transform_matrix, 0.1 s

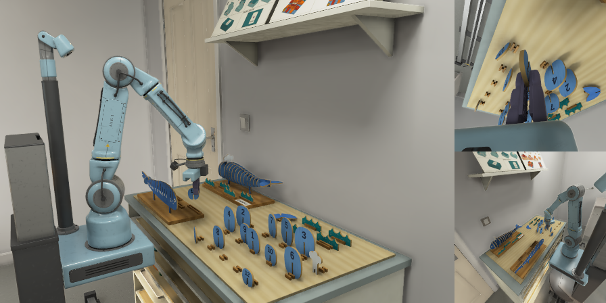R 357 -88 974, 1 -1 -100, 70 72 0, 4. Base. Camera -175 -1259 1362, 48 85 -19, 87 -50 -2
matrix: -0.715 0.699 0.008 0.357 0.699 0.715 -0.006 -0.088 -0.009 0.001 -1.000 0.974; gripper: 0.004
base: 0.000 0.000 0.000

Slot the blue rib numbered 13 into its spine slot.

matrix: -0.768 0.641 0.008 0.356 0.641 0.768 -0.005 -0.034 -0.009 0.001 -1.000 0.981; gripper: 0.000
